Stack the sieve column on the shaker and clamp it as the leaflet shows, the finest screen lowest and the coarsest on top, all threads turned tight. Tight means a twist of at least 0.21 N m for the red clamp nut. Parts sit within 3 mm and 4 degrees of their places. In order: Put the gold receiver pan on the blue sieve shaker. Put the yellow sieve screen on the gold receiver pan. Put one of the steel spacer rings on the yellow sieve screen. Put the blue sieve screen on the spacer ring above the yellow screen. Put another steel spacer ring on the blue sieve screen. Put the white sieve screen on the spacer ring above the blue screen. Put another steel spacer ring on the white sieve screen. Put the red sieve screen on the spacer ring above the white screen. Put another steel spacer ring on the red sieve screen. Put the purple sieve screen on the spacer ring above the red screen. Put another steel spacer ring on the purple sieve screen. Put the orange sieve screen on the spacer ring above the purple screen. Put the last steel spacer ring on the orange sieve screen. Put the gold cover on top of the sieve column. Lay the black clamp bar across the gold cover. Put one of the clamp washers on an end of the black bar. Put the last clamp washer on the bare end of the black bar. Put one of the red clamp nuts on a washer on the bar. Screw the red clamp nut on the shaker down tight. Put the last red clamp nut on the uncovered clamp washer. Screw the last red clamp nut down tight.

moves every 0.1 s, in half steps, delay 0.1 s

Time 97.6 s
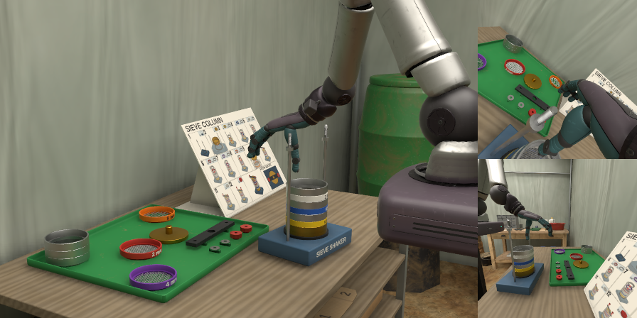C513 R516582598482598507411481540096t515486621i521608622m503609623r487604621l471607600e559467534

R361540484496514491500t500499500e426538488
R368554476496514491500r500501500
R371562474496514491500
R374570472497514492500
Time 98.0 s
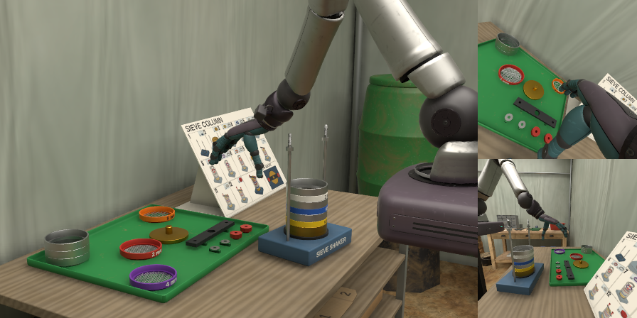C513 R491589596489599506413487548096t515482620i521611621m503612622r487613618l472609599e545474533

R377572472497514492500
R378576471495514494500
R381580471494514492500
R382582473494514492500
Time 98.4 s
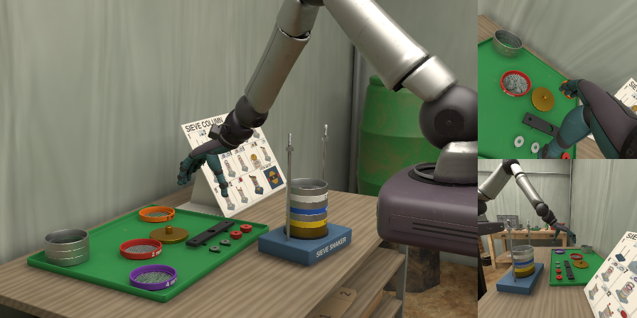C513 R472601592494600504417493555096t515482620i521611621m503612622r487613618l472609599e534485535

R383580477495514494500
R384576479496512495500
R389574478496510495500
R402570478
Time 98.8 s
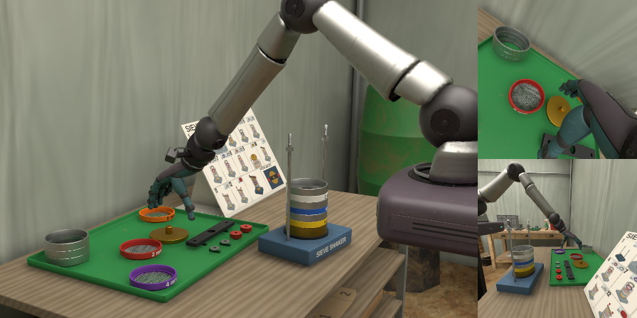C513 R453614587499600501421498561096t515482620i521611621m503612622r487613618l472609599e531500549

R418562481497504500500
R442546486
R462532489500502500500
R480518493
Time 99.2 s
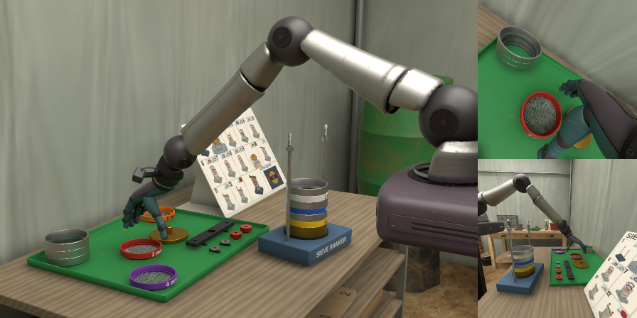C513 R440624585500600500422500563096t515482620i521611621m503612622r487613618l472609599e525512551

hold
hold
hold
hold
